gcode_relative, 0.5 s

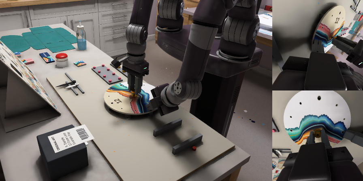R 387 4 71, 1 0 -100, -22 98 0, 25. L 392 118 54, 0 -71 -70, -1 -70 71, 1. Base. Camera 863 685 562, -50 -70 -51, -83 56 3

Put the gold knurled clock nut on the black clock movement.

T1 G91 G1 X1.0 Y-0.7 Z-8.3 A0.0 B0.0 C0.0 S18.8
T2 G91 G1 X0.4 Y0.1 Z-0.5 A0.0 B0.0 C0.0 S6.3
